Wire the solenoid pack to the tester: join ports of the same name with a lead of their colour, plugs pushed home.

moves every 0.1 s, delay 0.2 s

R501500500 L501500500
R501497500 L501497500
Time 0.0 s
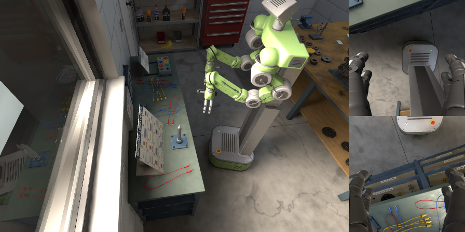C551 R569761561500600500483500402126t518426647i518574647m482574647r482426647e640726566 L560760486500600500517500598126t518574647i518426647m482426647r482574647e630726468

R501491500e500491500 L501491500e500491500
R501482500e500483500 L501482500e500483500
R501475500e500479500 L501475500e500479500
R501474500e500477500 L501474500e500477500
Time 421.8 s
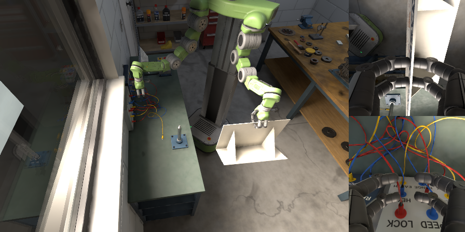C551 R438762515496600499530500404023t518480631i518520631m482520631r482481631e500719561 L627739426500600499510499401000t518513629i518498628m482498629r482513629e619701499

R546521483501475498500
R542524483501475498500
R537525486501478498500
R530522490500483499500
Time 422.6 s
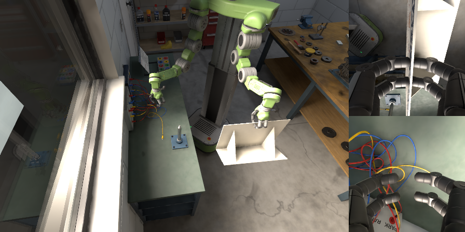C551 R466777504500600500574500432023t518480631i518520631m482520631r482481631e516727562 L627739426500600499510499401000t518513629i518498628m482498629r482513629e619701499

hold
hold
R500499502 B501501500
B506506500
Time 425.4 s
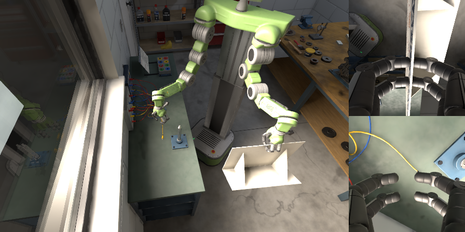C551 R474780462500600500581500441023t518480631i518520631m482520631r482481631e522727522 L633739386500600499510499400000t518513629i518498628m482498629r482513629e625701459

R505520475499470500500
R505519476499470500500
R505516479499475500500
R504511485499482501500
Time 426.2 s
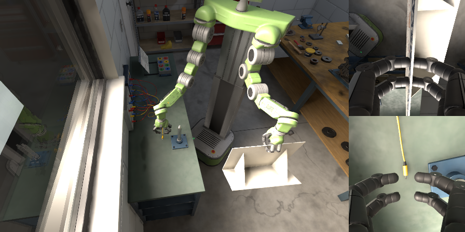C551 R477792447500600500600500496023t518480631i518520631m482520631r482481631e520723511 L633739386500600499510499400000t518513629i518498628m482498629r482513629e625701459

hold
R500500502
R500505504
R500512507
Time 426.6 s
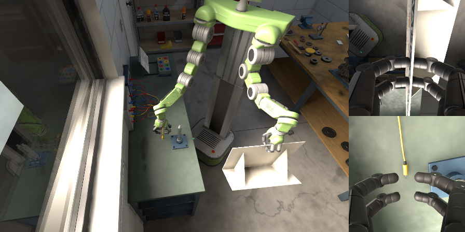C551 R476792447500600500600500496023t518480631i518520631m482520631r482481631e519723511 L633739386500600499510499400000t518513629i518498628m482498629r482513629e625701459

R499522512
R499530515
R499532514
R499529511
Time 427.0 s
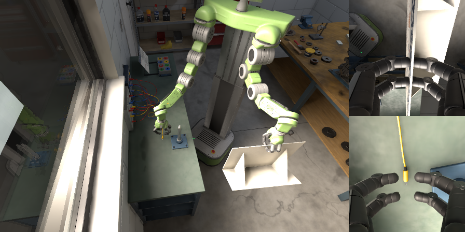C551 R476800451500600500600500496023t518480631i518520631m482520631r482481631e520725513 L633739386500600499510499400000t518513629i518498628m482498629r482513629e625701459

R499523507
R500517503
R500512501
R501508501
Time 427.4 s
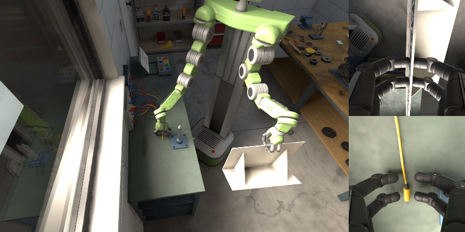C551 R476811454501600500600499496023t518480631i518520631m482520631r482481631e519725513 L633739386500600499510499400000t518513629i518498628m482498629r482513629e625701459

R500505502
R500502502
R500502502
hold
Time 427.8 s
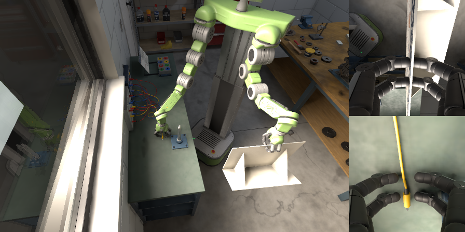C551 R476813453500600500600500496023t518481630i518519630m482519630r482481630e519725513 L633739386500600499510499400000t518513629i518498628m482498629r482513629e625701459

R500502502500499500500
hold
Rt501500501
Rt500502501i500498501m500497501r500502501
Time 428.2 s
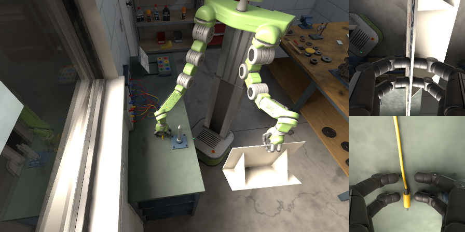C551 R476813453500600500600500497022t518481630i518519630m482519630r482481630e519725513 L633739386500600499510499400000t518513629i518498628m482498629r482513629e625701459

Rt500504500i500496500m500495500r500505500
Rt500504500i500495500
Rt500503500i500495500m500495500r500505500
Rt500503500i500496500m500495500r500505500
Ri500496501
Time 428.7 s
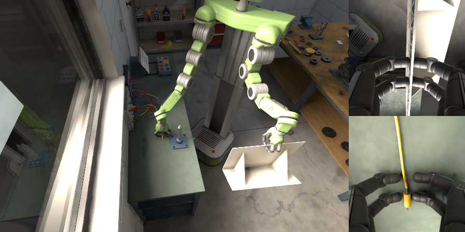C551 R476813453500600500600500497014t518485630i518515630m482515630r482485630e518725513 L633739386500600499510499400000t518513629i518498628m482498629r482513629e625701459

Rt500503501i500496501m500501501r500499501
Rt500503500i500496500m500501500r500499500
Rt500504500i500495500
Rt500504500i500495500
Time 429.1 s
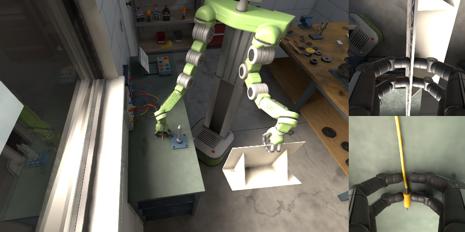C551 R476813453500600499600500497006t518488630i518510630m482513630r482487631e519725513 L633739386500600499510499400000t518513629i518498628m482498629r482513629e625701459

hold
Rt500504500i500495500
Rt500504500i500495500
Rt500503498i500494497m500494498r500506498
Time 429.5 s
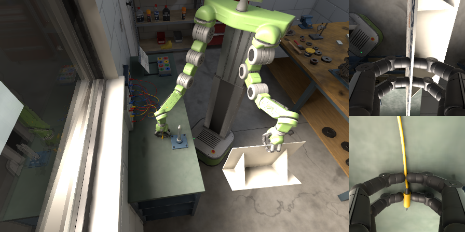C551 R476813453500600500600500497000t518491631i518507631m482514630r482486630e518724513 L633739386500600499510499400000t518513629i518498628m482498629r482513629e625701459

Rt500512491i500481486m500481488r500519488
Rt500519484i500471475m500472478r500529478
Rt500521483i500469472m500471476r500530475
Ri500470473
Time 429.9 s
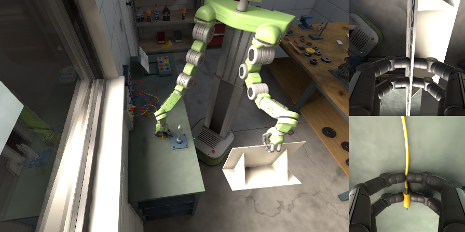C551 R476813453500600500600500497000t518493629i518506630m482511629r482489629e518724512 L633739386500600499510499400000t518513629i518498628m482498629r482513629e625701459

Rm500471477r500529477
Ri500470474
hold
hold
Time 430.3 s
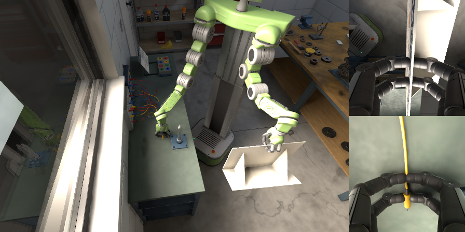C551 R476813453500600500600500497000t518494629i518505629m482511628r482490628e518725513 L633739386500600499510499400000t518513629i518498628m482498629r482513629e625701459

R501498502
R501493502
R500484502500501500500
R500474502
R500464502500501500500
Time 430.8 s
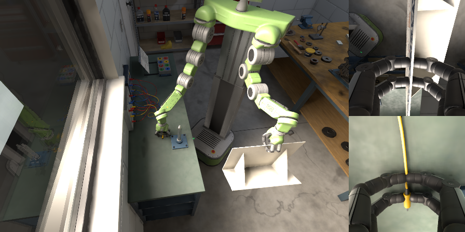C551 R476811453500600500600500496000t518494629i518505629m482511628r482490628e519725514 L633739386500600499510499400000t518513629i518498628m482498629r482513629e625701459

R500455503500502500500
R498452508500505500500
R495453515500507500500
R491461527500510499500
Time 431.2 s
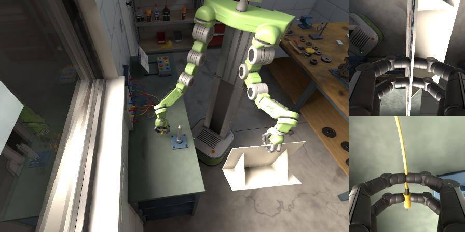C551 R476794455499600499600501493000t518494629i518505629m482511628r482490628e522727518 L633739386500600499510499400000t518513629i518498628m482498629r482513629e625701459

R488470537500512499500
R484481549500514499500
R482487556500515500500
R481490560501516500500
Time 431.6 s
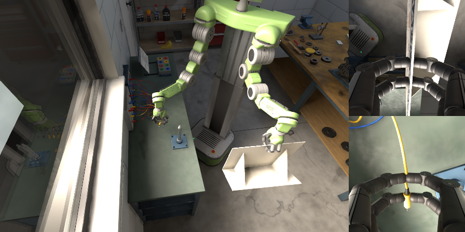C551 R471781468499600498597500477000t518494629i518505629m482511628r482490628e523728526 L633739386500600499510499400000t518513629i518498628m482498629r482513629e625701459

R480490561501516500500
R480491561500516500500
R480492561500517500500
R480492561501517500500
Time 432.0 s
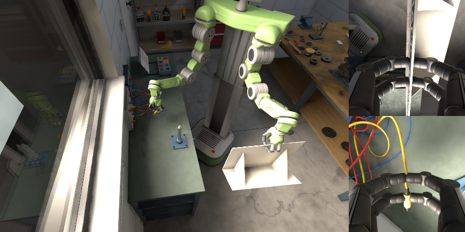C551 R463777492499600498590500456000t518494629i518505629m482511628r482490628e526730537 L633739386500600499510499400000t518513629i518498628m482498629r482513629e625701459

R480491561501516500500
R481491561500516500500
R481491562500516500500
R480491561501517500500
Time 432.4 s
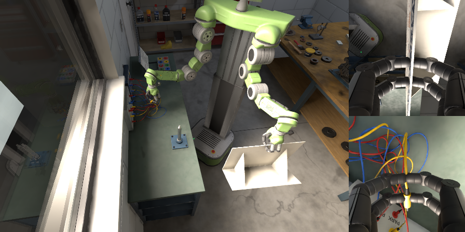C551 R455773516499600497577499436000t518494629i518505629m482511628r482490628e526730544 L633739386500600499510499400000t518513629i518498628m482498629r482513629e625701459

R481491561501517500500
R481491561501516501500
R481491561501516501500
R481490560501516501500
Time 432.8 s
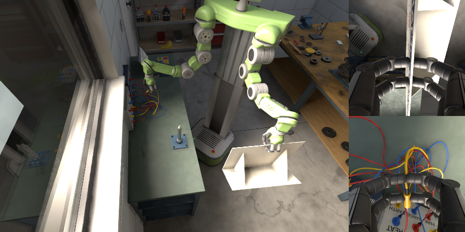C551 R447770541498600498560499420000t518494629i518505629m482511628r482490628e522729549 L633739386500600499510499400000t518513629i518498628m482498629r482513629e625701459

R481490560500516500500
R481490560500516500500
R481491558501516501500
R478492553501516501500
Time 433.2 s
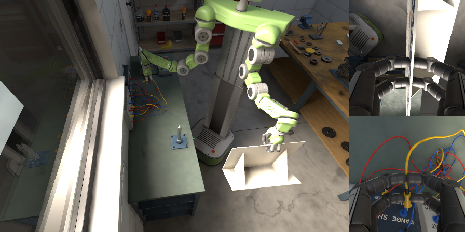C551 R439766565497600498540499409000t518494629i518505629m482511628r482490628e514725556 L633739386500600499510499400000t518513629i518498628m482498629r482513629e625701459

R475493546501515501500
R473498534500513501500
R473503523500510501500
R476508511501506501500
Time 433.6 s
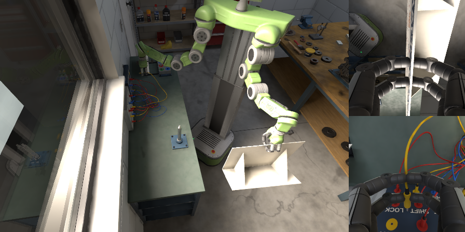C551 R428764585496600498518499402000t518494629i518505629m482511628r482490628e503721564 L633739386500600499510499400000t518513629i518498628m482498629r482513629e625701459

R480510502501504501500
R488510498
R495507498
hold
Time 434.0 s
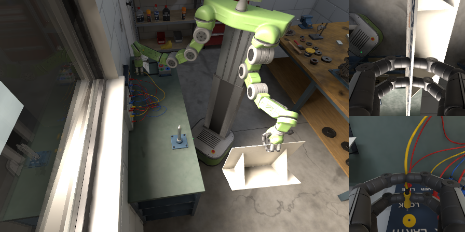C551 R421767587496600499513500401000t518494629i518505629m482511628r482490628e496718566 L632739386500600499510499400000t518513629i518498628m482498629r482513629e625701459

R501501500
hold
hold
hold
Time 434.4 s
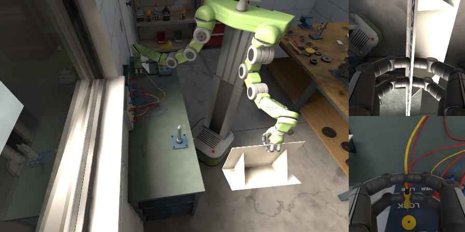C551 R420769587495600499513500401000t518494629i518505629m482511628r482490628e496718566 L633739386500600499510499400000t518513629i518498628m482498629r482513629e625701459

hold
R501499500
R502499499
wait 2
R501499501
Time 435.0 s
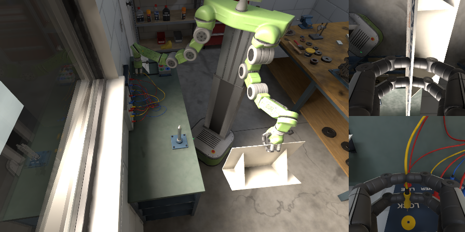C551 R420769586495600499514500401000t518494629i518505629m482511628r482490628e497718566 L633739386500600499510499400000t518513629i518498628m482498629r482513629e625701459

hold
R498499501
R494499500500499500500
R490498499
R488498498500499500500
R489498499
